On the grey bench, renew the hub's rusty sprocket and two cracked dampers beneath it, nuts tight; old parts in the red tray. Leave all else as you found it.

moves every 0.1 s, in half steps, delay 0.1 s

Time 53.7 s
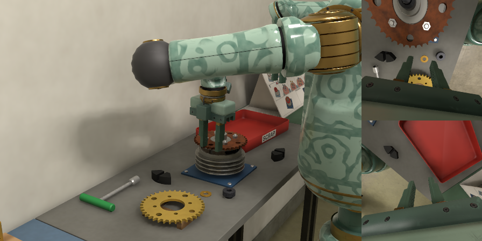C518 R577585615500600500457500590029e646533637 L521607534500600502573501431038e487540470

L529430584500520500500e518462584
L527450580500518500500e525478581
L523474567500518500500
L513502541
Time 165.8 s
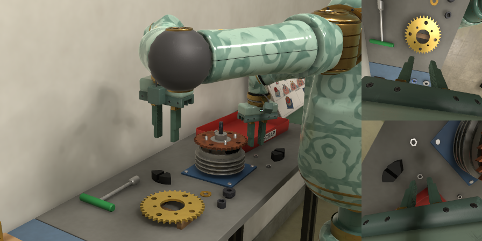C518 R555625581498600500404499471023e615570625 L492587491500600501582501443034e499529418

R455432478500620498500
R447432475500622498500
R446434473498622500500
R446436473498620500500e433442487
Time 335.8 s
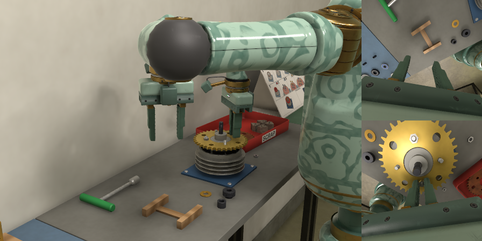C518 R537610559499600500482500598012e581550616 L492587491500600500598500519049e498525418

R502500498500620500500
R502500498500620500500
R502500498500600500500
R502500498500556500500
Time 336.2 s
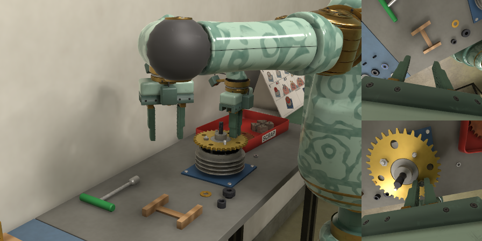C518 R537610559499600500555500583012e580545616 L492587491500600500598500519049e498525418

hold
hold
R502500498498500500510
R502500498498500500509
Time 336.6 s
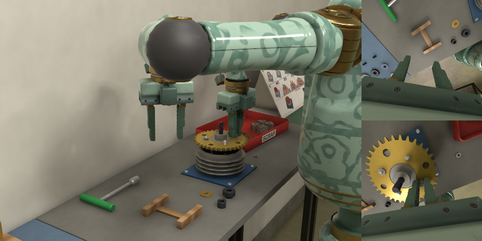C518 R537610559499600500574500567013e579544616 L492587491500600500598500519049e498525418

R500500500500496500500
R500500502500460500500
R500500500500414500500e504522499
R500498500500388500500
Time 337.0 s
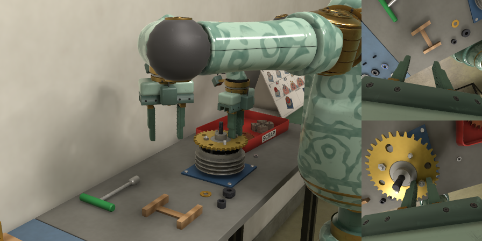C518 R537611558500600500559500581021e579544617 L492587491500600500598500519049e498525418

R500498500500382502500
R500498500500382502500
R502500500500382500500e507526497
R500500500500382500500
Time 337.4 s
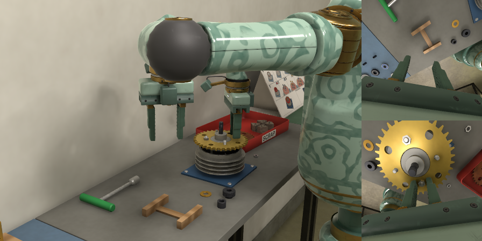C518 R537610558499600500477500597021e581549616 L492587491500600501598500519049e498526418

R500500500500382500500
R500500500502382502500
R502500500500380502500e509528495
R502500500500380500500
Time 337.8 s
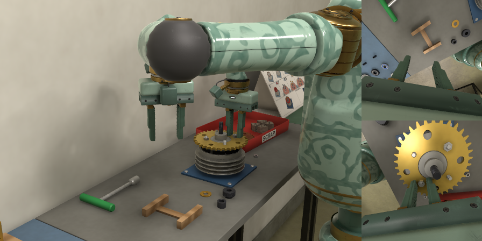C518 R537611558500600500417500555021e582554616 L492587491500600500598500519049e498526418

R500500500500380500500
R500500500500382502500e508524491
R502500500500382502500
R502500500500382502500
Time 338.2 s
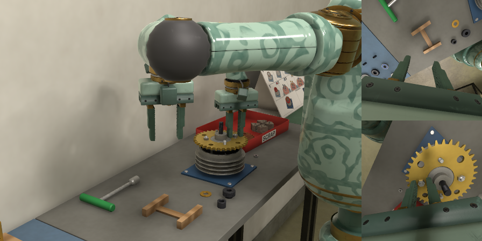C518 R537611558500600500408499461021e584560614 L492587491500600501598500519049e498526418

R500500500500380500500e506526491
R500498500502380500500
R500498500500382502500
R500500498500382502500e508528487
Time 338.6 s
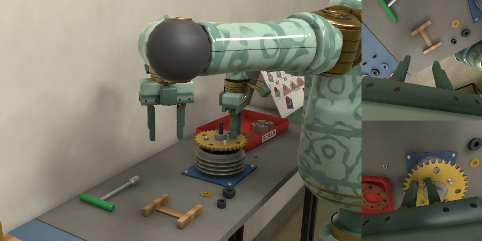C518 R537610559500600500471500404021e585564613 L492587491500600500598500519049e498526418

R502500498500382500500
R502500498500380500500e509528485
R500500500500380500500
R500500500500380502500
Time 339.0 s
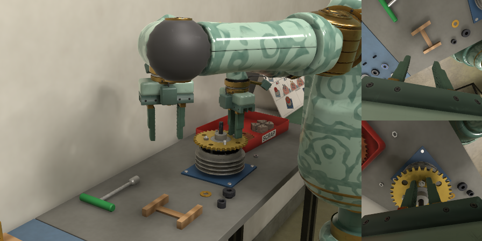C518 R537611558500600500554500416021e587570610 L492587491500600501598500519049e498526418

R500500500500384502488e509528483
R502500500500420500500
R500500500502466500500
hold
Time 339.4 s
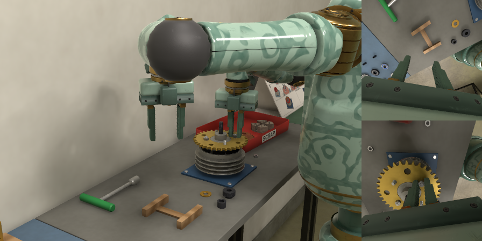C518 R537611558500600500595500469012e588575607 L492587491500600500598500519049e498526418

R500500500500504500497
R500500500500540500497
R500500500500586500497e496482512
R500500500500614500505
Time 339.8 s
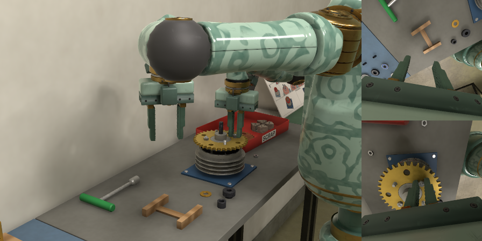C518 R537611558499600500588501452012e588574607 L492587491500600500598500519049e498526418

R500500500500618500500e493476515
R500500500500618500500
R500500500500618500500e494478513
R500500500500620500500
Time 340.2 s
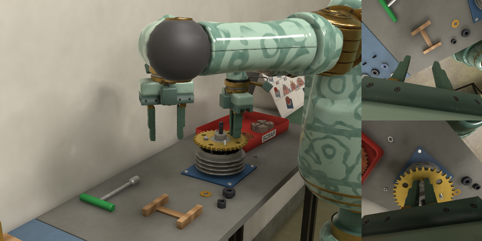C518 R537611558499600500520500402012e586569611 L492587491500600500598500519049e498526418

R500500500500620500500
R500500500500618500500e494478509
R500498500500618500500
R500498500500618500500
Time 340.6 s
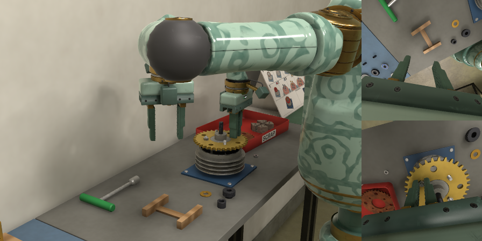C518 R537611558499600500438499422012e585564613 L492587491500600500598500519049e498526418

R500498500500618498500e493478507
R500498500500620498500
R500498500500620500500
R502498500500618500500e495478507
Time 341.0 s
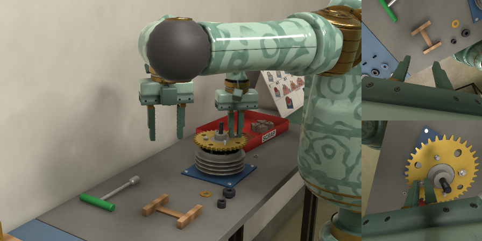C518 R537611558500600500400500498012e583559614 L492587491500600500598500519049e498526418

R502498500500618500500
R502498500500618500500
R502498500500618500500e493478503
R502498500500618498500
